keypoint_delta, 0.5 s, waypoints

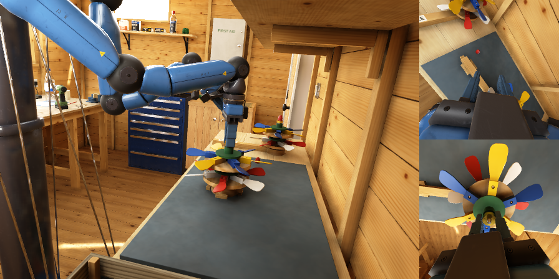R 82 243 847, 0 100 0, 9 0 -100, 29. L 88 177 1074, 68 73 8, 46 -34 -82, 41. Base. Camera 432, 2 27 96, 100 -8 0

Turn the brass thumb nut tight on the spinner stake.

R501500500522501462479501537 L500500500 B500500500
